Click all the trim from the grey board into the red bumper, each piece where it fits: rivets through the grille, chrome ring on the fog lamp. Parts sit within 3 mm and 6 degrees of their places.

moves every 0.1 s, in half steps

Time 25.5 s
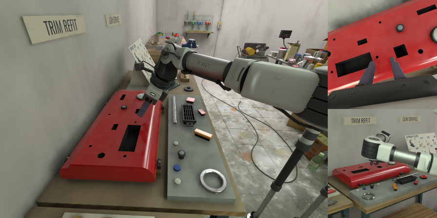C530 R482574373453588505511501599040e567521301

R583502420500484498500
R583502420500484498500
R583502420500484498500
R583506420500486498500
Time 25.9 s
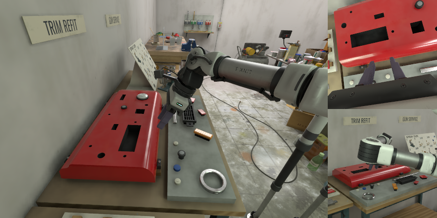C530 R499574356453588499499501600040e583519286

R580512425500488498500
R562528440502490498500
R542544460502492498500
R521546480500494498500
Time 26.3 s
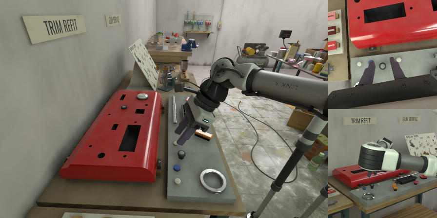C530 R513579343454589496492500600040e598521277

R507536493
R502522500
R502510500
R500504500
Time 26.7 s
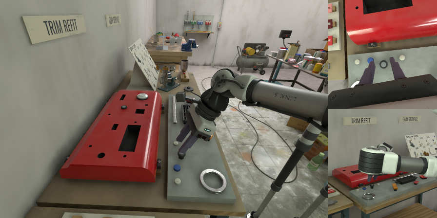C530 R514585342454589495491501600040e598523277

hold
hold
hold
R502512500
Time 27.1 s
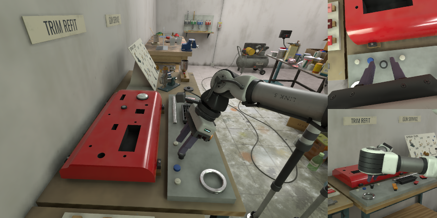C530 R513585342454589495491501600040e598523277

R502524498500498500500
R502528500
R500526500
R500518500
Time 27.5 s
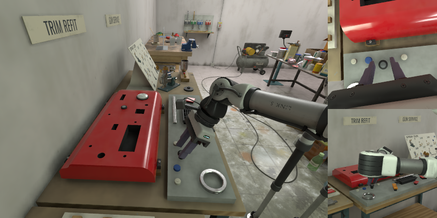C530 R514591342454589495490501599040e598526276

R500510500
hold
hold
R500500500500500500460
hold
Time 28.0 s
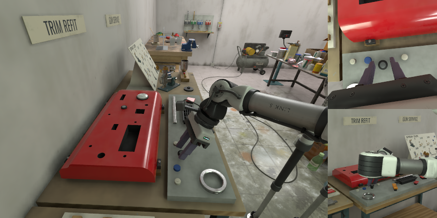C530 R514591342454589495490501599040e598527276

hold
hold
hold
hold
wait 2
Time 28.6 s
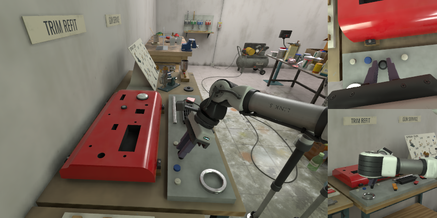C530 R514591342454589495490501599023e598527276

R498476498
R493450497
R477428494500498500500
R454422490
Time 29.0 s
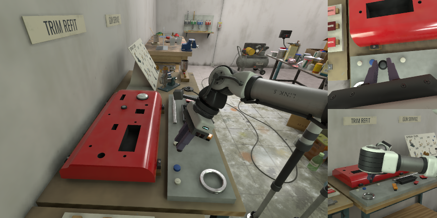C530 R510580341454589495489500599023e598522277

R428436484500496500500
R409458480500496500500
R399478480500496500500
R395492478500496502500
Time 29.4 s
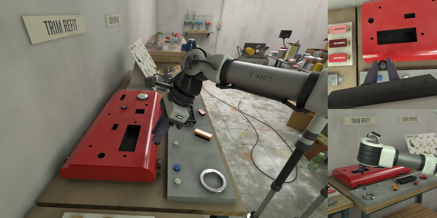C530 R491572337455589494486500599023e589519283

R394500476500496502500
R394500476498494502500
R396500476
R400500477500496502500
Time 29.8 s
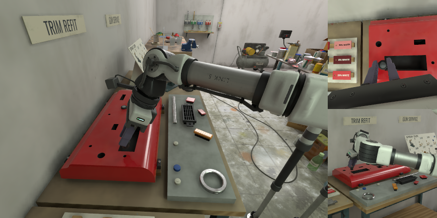C530 R470572332455589492483500599023e576521292

R415502481
R434504485
R457510489498498502500
R477516494
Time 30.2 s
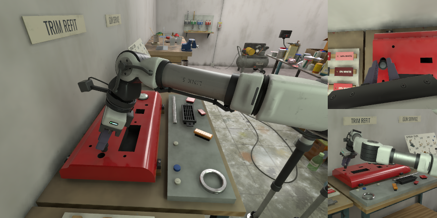C530 R457573329455589492482500598023e568524300

R491514496
R498508498
R500504500
hold
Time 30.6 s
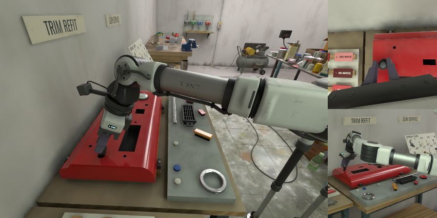C530 R457575329455589492482500598023e567525301

hold
hold
R494502499
R489504498
R492508499
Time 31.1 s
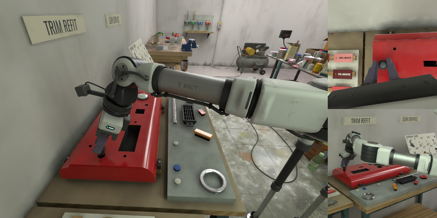C530 R455576329455589492482500598023e566526302

R496508499
R500508498
R500508498
R500510500
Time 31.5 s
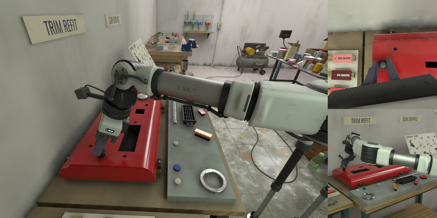C530 R455577328455589492482500598023e566527302

R500510500
hold
hold
hold
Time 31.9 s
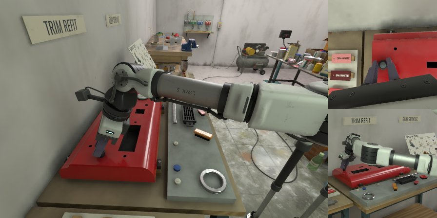C530 R455578328455589492482500598023e566527302

R500514500
R500528500
R500534500
R502536500
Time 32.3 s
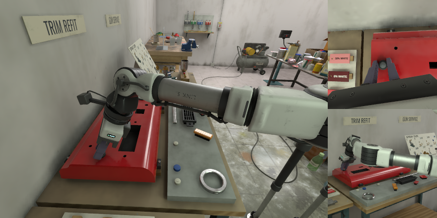C530 R455581328453588492482500598023e566529301

R500544500
R500550500
hold
hold
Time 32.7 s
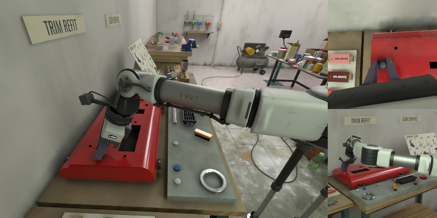C530 R455581328452587491482500598023e566529301

R500522500
R500498500
R500494500
R500492500
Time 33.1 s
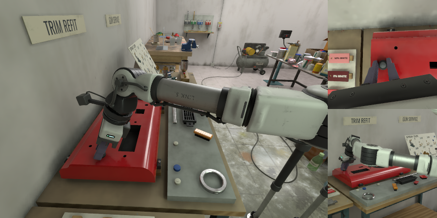C530 R455581329455589492482500598023e566528302

hold
hold
R500498500
R500504500498500500513
hold
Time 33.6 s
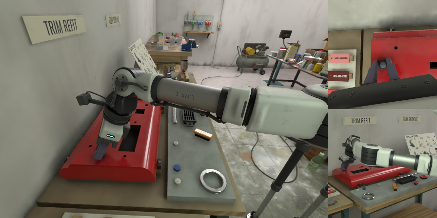C530 R455581329455589491482500598023e566528302

hold
hold
hold
hold
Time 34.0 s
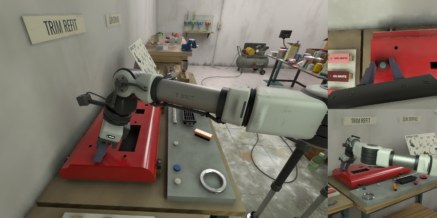C530 R455582329455589491482500598036e566529302

R502496500
R504474499
R512452500
R545458502
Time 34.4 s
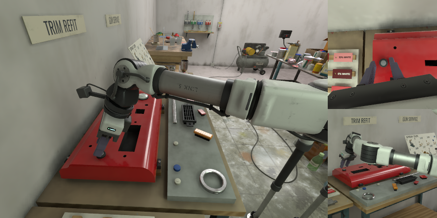C530 R457575329455589491481500598036e567526301

R580482502
R598496501
R602500502
R602502504
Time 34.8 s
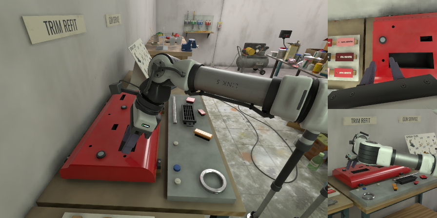C530 R477574329454588491481501598036e579521289

R602504504
R602504504
R602508504
R596522503
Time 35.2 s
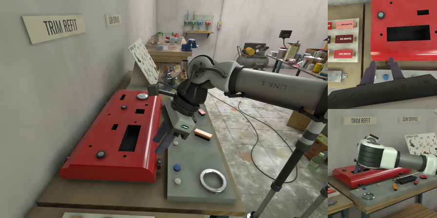C530 R499575330454588491482501598036e593519280

R584538503
R559550502
R533552502
R514544501
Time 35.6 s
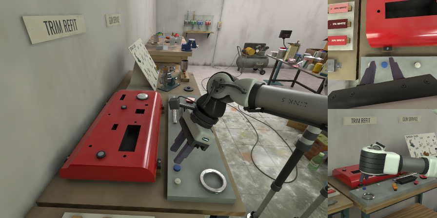C530 R509585331454589491482501598036e601522275

R506532501
R502518500
R500510500
hold
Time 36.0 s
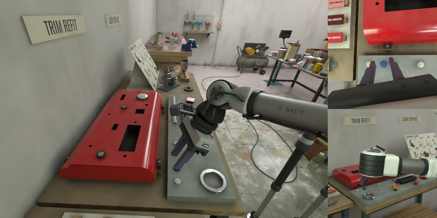C530 R510588331455589491482501598036e601525275

hold
hold
R500514500
R502528500
R502532500
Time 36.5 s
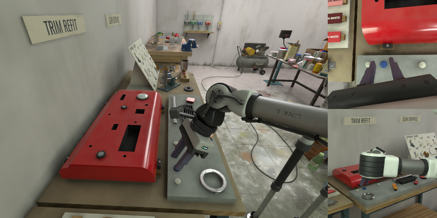C530 R510591330455589491482501598036e601526275

R500526500
R500518500
R500512500
hold
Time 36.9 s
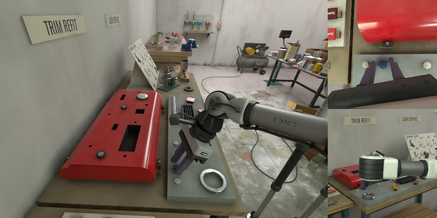C530 R510595330455589491481501598036e601529275

hold
R500500500500500500464
hold
hold
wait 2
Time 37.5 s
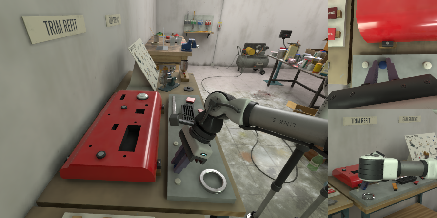C530 R510596330455589491481501598020e601529275

hold
hold
hold
R500480500
R498456502
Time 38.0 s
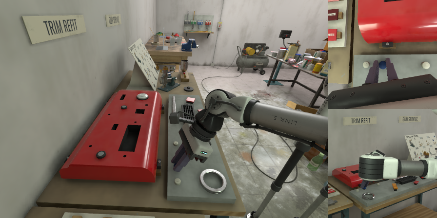C530 R509593330455589491482501598019e601528275

R496432509500504500500
R492418522500508500500
R482422548500512500500
R471436574500514500500
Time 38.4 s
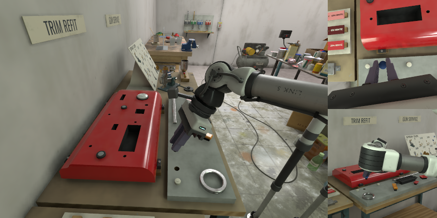C530 R507577338454589494488501599019e599520277

R464462592500516500500
R463480598500516500500
R462494602500518500500
R462498602500518500500
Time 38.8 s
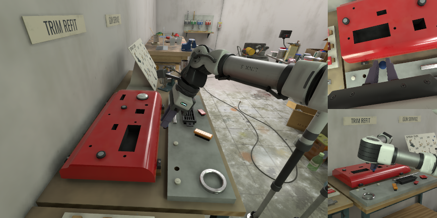C530 R499573359454589499500501600019e583517287

R462502602502518500500
R462500602502518500500
R462500602500518502500
R462500602500518502500
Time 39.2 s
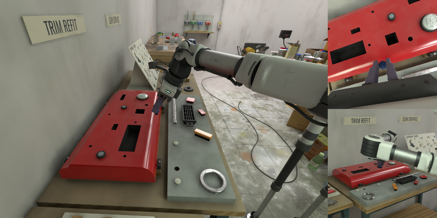C530 R490573381455589506514501599019e568519301

R462500602500516502500
R463500598500514500500
R468500583500510500500
R477502563500508502500
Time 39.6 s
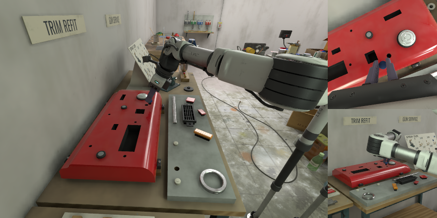C530 R483573400456589510523501597019e557520317

R485508539500506502500
R492514522
R496512509
R498508502
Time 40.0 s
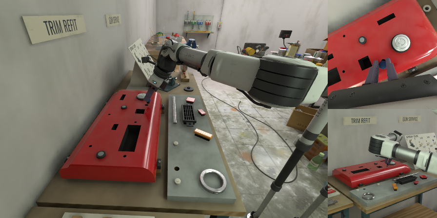C530 R481576404455589511524501597019e555522322

hold
hold
hold
R494502501
R487506504500502500500
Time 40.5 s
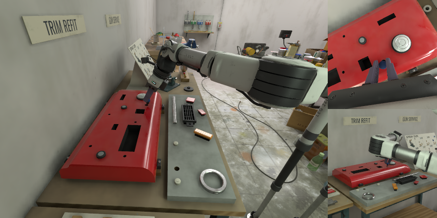C530 R480576404455589511525501597019e555522322

R489508504
R494508501
R500508500
R500510500
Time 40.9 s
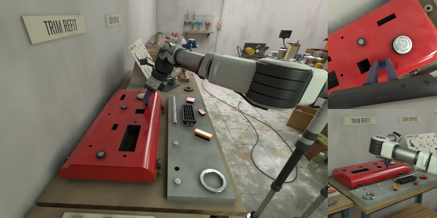C530 R479578405455589511525501597019e554523323

R500512500
R500512500
hold
R500508500
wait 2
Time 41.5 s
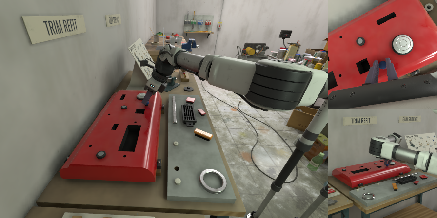C530 R479579405455589511525501597019e554524323

R500514500
R500524500
R500534500
R500542500
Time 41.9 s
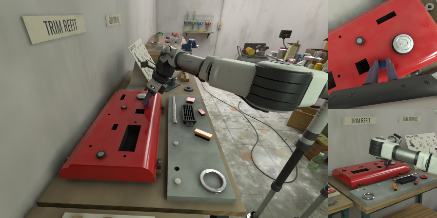C530 R479581405454588511525501597019e554525322

R500548500
R500546500
R500548500
hold
hold
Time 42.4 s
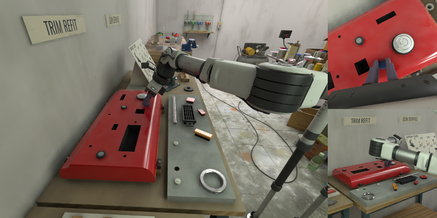C530 R479581405453587512525501597019e554526322

R500522498
R500500498
R500494500
hold
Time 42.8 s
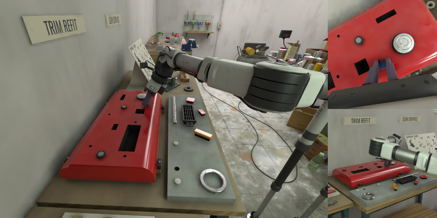C530 R479581405456589511526501597019e554525323

hold
R500500500
R500504500500498502513
R500506500
hold
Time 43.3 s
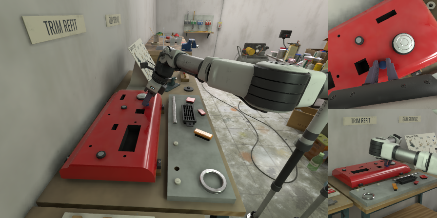C530 R479581405455589511525501597026e554525323

hold
R502498500
R506474501
R516450501500496498525
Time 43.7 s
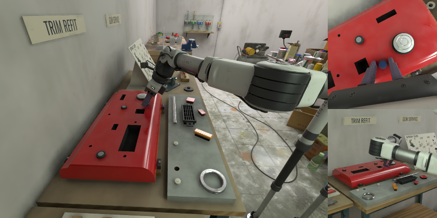C530 R480580405455589511525501597032e554524322

R554456505500488498500
R591482508500480498500
R607498509500476498500
R611500508499474496500
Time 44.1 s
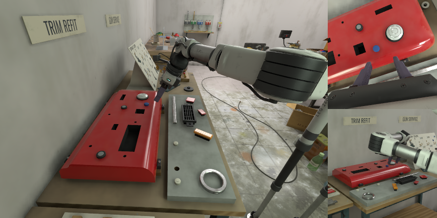C530 R496574407455589505513500599057e556518320

R613500508499470496500
R613502508499468496500
R612502510499470496500
R612502510499470496500
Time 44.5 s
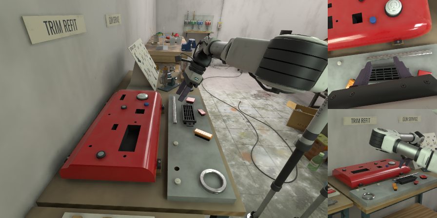C530 R519574409457590496491500600057e556513322

R611510508501470496500
R605520508502474498500
R578536506500478498500
R552548505500484498500
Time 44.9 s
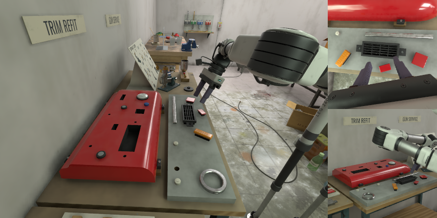C530 R540578411459591489473499596057e554512329

R527546501500490498500
R510536500500494498500
R502522500
R500510502
